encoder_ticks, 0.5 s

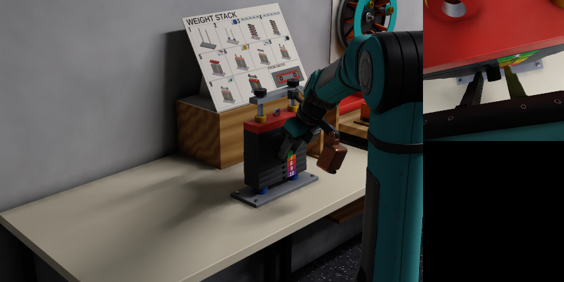R joints 35 -4 118 26 46 126, 599 -297 125, 50 3 -87, 6 -100 0, 38. Camera -451 761 719, 74 -57 -35, -61 -79 -3
2451,1999,3385,2344,2568,3482,38

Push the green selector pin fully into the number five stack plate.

2479,1968,3409,2352,2586,3455,38
